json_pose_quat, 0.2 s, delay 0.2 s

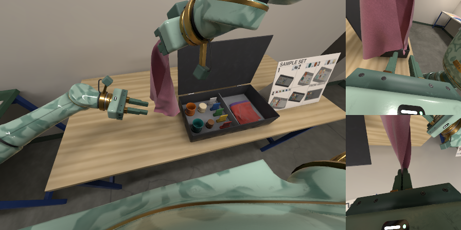R 457 -73 450, 74 36 -58, -44 90 -1, 2. L 426 23 243, -16 -92 -36, -98 18 -1, 30. Base. Head -14 55. Camera 123 -17 603, 56 -14 -82, -24 -97 0
{"right": {"position": [0.457, -0.073, 0.450], "rotation": [0.450, -0.202, 0.864, 0.101], "gripper": 0.002}, "left": {"position": [0.426, 0.023, 0.243], "rotation": [0.433, 0.527, -0.634, 0.365], "gripper": 0.030}, "base": [0.000, 0.000, 0.000], "head": [-0.242, 0.961]}

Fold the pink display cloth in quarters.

{"right": {"position": [0.456, -0.073, 0.450], "gripper": 0.000}, "left": {"position": [0.424, 0.013, 0.241]}}
